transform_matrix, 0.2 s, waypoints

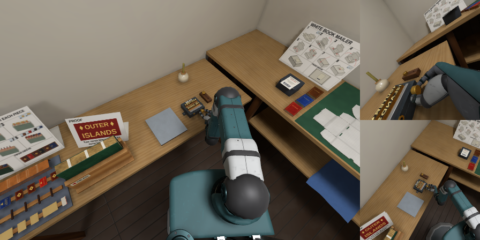R 627 -10 34, 80 54 -25, 53 -84 -11, 15, tips 14 26 124, 15 66 126, 7 45 70. Base. Head -2 58. Camera 9 171 923, 53 -2 -85, -3 -100 0
matrix: 0.270 0.531 0.804 0.627 0.048 -0.841 0.539 -0.010 0.962 -0.107 -0.253 0.034; gripper: 0.015; thumb: 0.014 0.026 0.124; index: 0.015 0.066 0.126; middle: 0.007 0.045 0.070
base: 0.000 0.000 0.000
head: -0.034 1.011

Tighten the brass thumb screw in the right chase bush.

matrix: 0.270 0.528 0.805 0.627 0.048 -0.842 0.537 -0.010 0.962 -0.107 -0.253 0.034; gripper: 0.016; thumb: 0.005 0.026 0.124; index: 0.023 0.066 0.126; middle: 0.007 0.045 0.069
